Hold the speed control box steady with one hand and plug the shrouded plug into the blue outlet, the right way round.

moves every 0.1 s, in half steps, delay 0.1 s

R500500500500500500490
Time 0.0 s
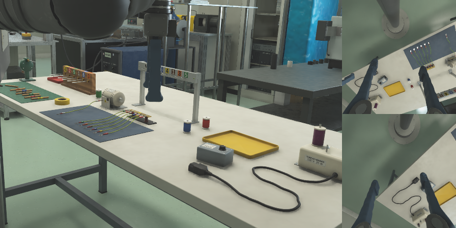C515 R488546465500600500490500599124e471498385 L444520534500600500489500599124e426473613

R505504507500502500500
R514512516500506500480
R531528535500514500500
R551546556500524500489
R570562577500532500500
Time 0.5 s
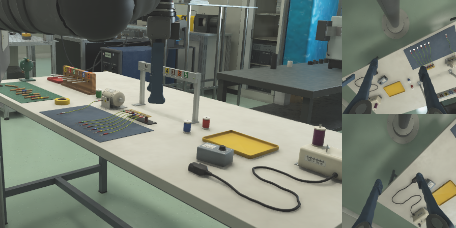C515 R492549469500600500495500600095e474500390 L444520534500600500489500599124e426473613

R582572590500538500490
R589578597500540498500
R591582600500542498497
R591582600500542498500e539556611
R593582602500542498500
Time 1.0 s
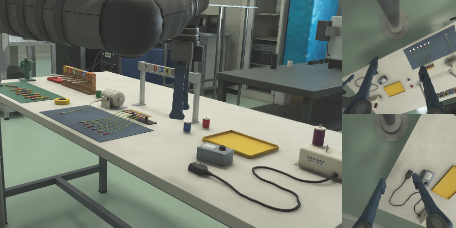C515 R508563487499600499521501598082e483507409 L445520534500600500489500599124e426473613

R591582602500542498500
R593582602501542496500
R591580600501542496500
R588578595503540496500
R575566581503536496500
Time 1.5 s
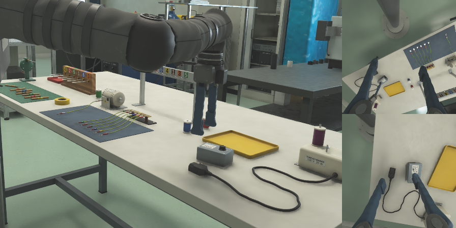C515 R525579507498600499547502588082e487516434 L445520534500600500489500599124e426473613

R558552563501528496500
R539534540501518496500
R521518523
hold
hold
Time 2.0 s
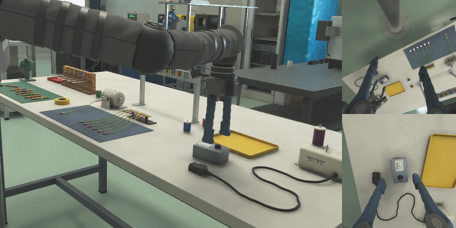C515 R532586515499600499558501581082e486519446 L445520534500600500489500599124e426473613

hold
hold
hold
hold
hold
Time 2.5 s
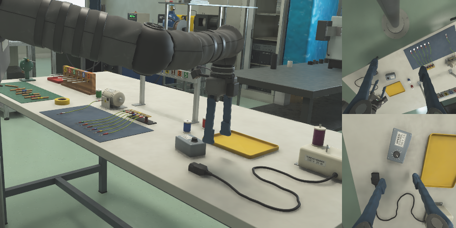C515 R533586516500600500558500581082e486519446 L445520534500600500489500599124e426473613

hold
R499500496502500502497 L510510499500498498500
R497500490504502503493 L522522499503496496500
R495502479507504507500e496516471 L547544497505492491500
R494504471511506510489 L567564495506488487500
R491504462514508514500 L588580494508486483500
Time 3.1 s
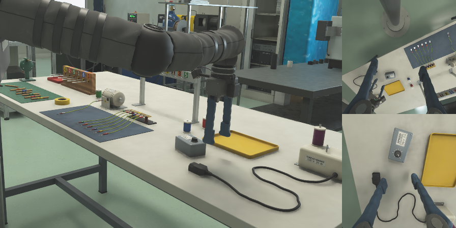C515 R532586513497600503559499581071e486521443 L450525533503600502486499599124e428475612

R491504460516508514496 L598592494509484479497
R490504456518510517500 L604596494509484477500
R490504456518510517496 L606598493509482477500e535548469
R488504456516510516500 L606598495507482477500e535554469
R488506456516508518500 L608600493508482475500e533556466
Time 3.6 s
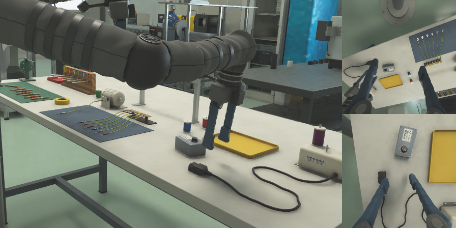C515 R530587505487598514564497577063e485525432 L469543533515598509475495597121e435483606

R488506454516508518500 L606600495508484475500e531558464
R488506456516508518500 L606600495508484475500
R490504456516508518500 L608598493506484475500
R490504456516508518497 L608598493506484473500
R490504456516508518500 L608600493506484473500e527548451
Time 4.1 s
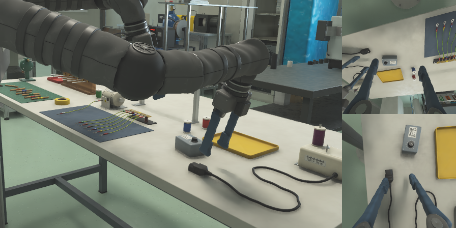C515 R528588497477594524568498573063e483528423 L490562532528595516463495593121e441494599

R490504456516508518500 L606598493506484473500e528534445
R488504458516508518500 L604594492504484474500e527526441
R490504458514508516500 L598588494503486476500e525518439
R493502467510506514500 L579572495501490480500e519516448
R493502475507504511500 L557552498500492484500e514508460
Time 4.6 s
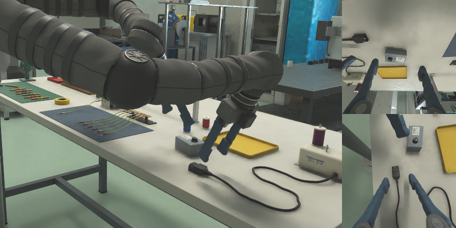C515 R526589488467588535573499569060e480530416 L510581531541588524453498588121e446499587

R496500487505502507500 L535530499e507502477
hold
hold
hold
hold
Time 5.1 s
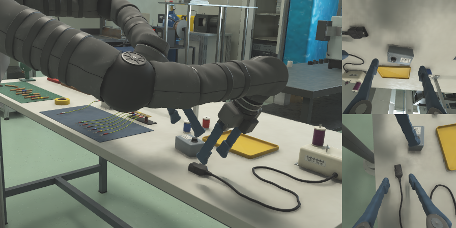C515 R526589487466586537573500568060e480530415 L513584531543587524451500587121e447499585

R498508502500500500483 L504510501500500500493
R493516507 L508520503
R488532514 L513540508
R483544520 L517554510
R481550522 L520562513
R479550521 L521562511e502526484
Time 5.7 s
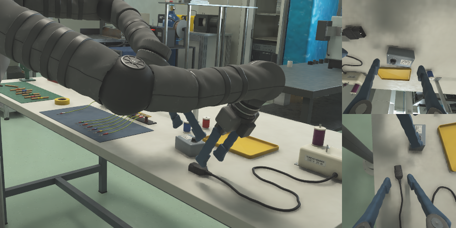C515 R524594489466586537573500568043e479533416 L515591532543587524451500587114e447504583

R483542518 L517550508
R486532514 L513538506
R493520509 L508522503
hold
hold
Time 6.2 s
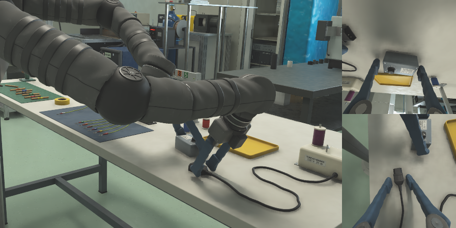C515 R521600492466586537573500568043e478537417 L518598534543587524451500587114e448507581

R500500500500500500460 L500502500500500500460
R500500500500500500460 L500500500500500500460
R500500500500500500460 L500500500500500500460
hold
R500500500500500500461 L500500500500500500460
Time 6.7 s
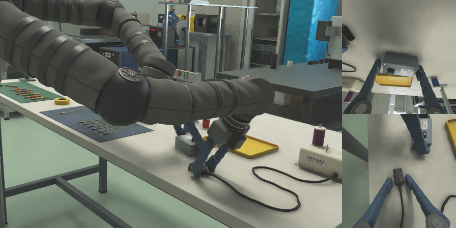C515 R521600492466586537573500568028e478537417 L518598534543587524451500587093e448507581

L500500500500500500490
L500500500500500500490
L500500500500500500490
hold
hold
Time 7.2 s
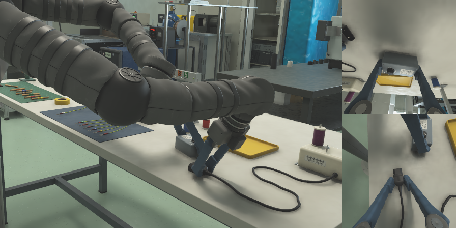C515 R521600492466586537573500568028e478537417 L518598534543587524451500587093e448507582

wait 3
R500494500 L498498498500508500500
R500488500 L497496495500518500500
R502478502 L491496491500536500500
R503470508500498500500 L488494486500552500500
R507472519500496500500 L484496482500566500500
